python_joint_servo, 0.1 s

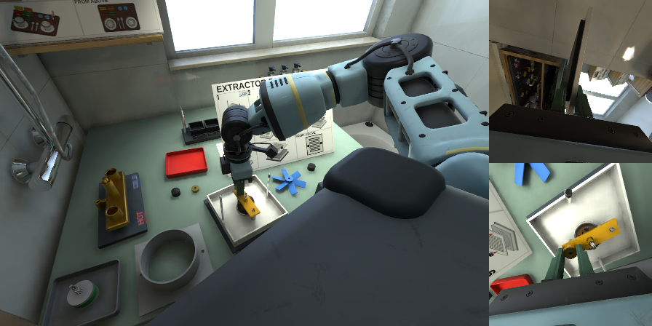R joints 114 53 -124 108 -89 66 -13, 425 -300 69, 0 0 -100, -91 42 0, 23. L joints 45 86 -124 109 -115 -79 -110, 211 387 23, 87 -50 0, 0 1 100, 16. Torso joints 507. Base. Head -39 43. Camera 92 -52 557, 57 -46 -69, -63 -78 0
right.servo_j([1.984, 0.927, -2.167, 1.887, -1.553, 1.146, -0.225])
right.gripper.move(0.023)
left.servo_j([0.786, 1.492, -2.165, 1.903, -2.008, -1.379, -1.914])
left.gripper.move(0.016)
torso.move(0.507)
base.move(0.000, 0.000, 0.000)
head.move(-0.678, 0.757)

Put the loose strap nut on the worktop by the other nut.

right.servo_j([1.972, 0.934, -2.144, 1.889, -1.558, 1.163, -0.688])
right.gripper.move(0.000)
left.servo_j([0.784, 1.489, -2.166, 1.900, -2.009, -1.387, -1.915])
left.gripper.move(0.000)
